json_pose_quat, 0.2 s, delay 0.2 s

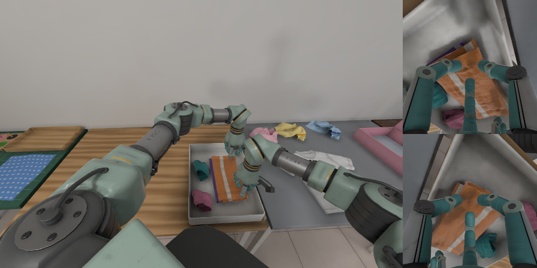R 473 123 863, -2 1 -100, -68 73 2, 28, tips 0 -23 147, 19 11 147, -19 11 146. L 623 257 863, -1 1 -100, 68 -74 -1, 30, tips 0 24 147, 20 -12 146, -20 -11 146. Base. Head 37 39. Camera 96 54 1440, 61 47 -63, 61 -80 0
{"right": {"position": [0.473, 0.123, 0.863], "rotation": [0.007, 0.368, -0.930, -0.010], "gripper": 0.028, "thumb": [0.000, -0.023, 0.147], "index": [0.019, 0.011, 0.147], "middle": [-0.019, 0.011, 0.146]}, "left": {"position": [0.623, 0.257, 0.863], "rotation": [0.006, -0.932, -0.362, 0.001], "gripper": 0.030, "thumb": [0.000, 0.024, 0.147], "index": [0.020, -0.012, 0.146], "middle": [-0.020, -0.011, 0.146]}, "base": [0.000, 0.000, 0.000], "head": [0.650, 0.682]}

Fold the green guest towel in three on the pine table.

{"right": {"position": [0.462, 0.136, 0.901], "rotation": [0.008, 0.368, -0.930, -0.009], "gripper": 0.030, "index": [0.020, 0.012, 0.147], "middle": [-0.020, 0.012, 0.147]}, "left": {"position": [0.612, 0.271, 0.901], "rotation": [0.006, -0.932, -0.363, 0.002], "thumb": [0.000, 0.023, 0.147], "index": [0.020, -0.011, 0.146], "middle": [-0.020, -0.012, 0.146]}, "head": [0.649, 0.682]}
